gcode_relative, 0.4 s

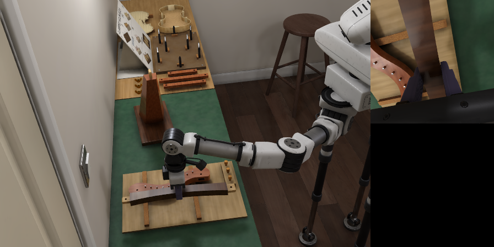R 880 47 108, 0 0 -100, 27 96 0, 30. Camera 1131 997 1166, -23 -75 -62, -94 34 -7

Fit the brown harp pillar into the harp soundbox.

G91 G1 X-18.5 Y-21.7 Z15.2 A-0.2 B-1.3 C0.4 S0.0
